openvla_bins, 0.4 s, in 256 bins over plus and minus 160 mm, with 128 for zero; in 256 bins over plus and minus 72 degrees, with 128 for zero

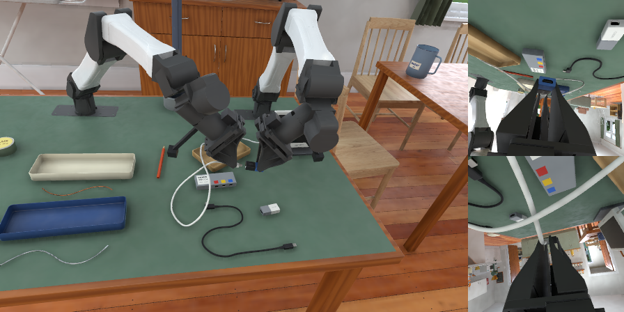R -5 17 739, 68 55 49, -4 -63 78, 10. L 67 22 751, -75 52 41, 3 64 -77, 21. Camera 558, 9 -79 -61

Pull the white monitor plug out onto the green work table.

85 147 117 132 130 146 0 173 141 141 131 134 111 36
